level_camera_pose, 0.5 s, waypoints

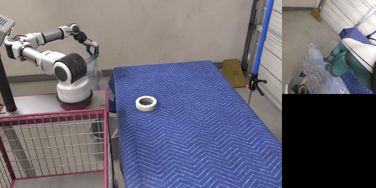R -340 755 1737, 0 100 -1, 93 0 37, 0, tips 17 42 121, 21 51 126, 4 44 124, -12 47 122. Camera 1596, -1 52 85, 100 2 0
R415689684500600499593500537000t500500500i500500500m500500500r500500500

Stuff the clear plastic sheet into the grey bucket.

R415691686500600500592500538000t503529484i497476488m501492494
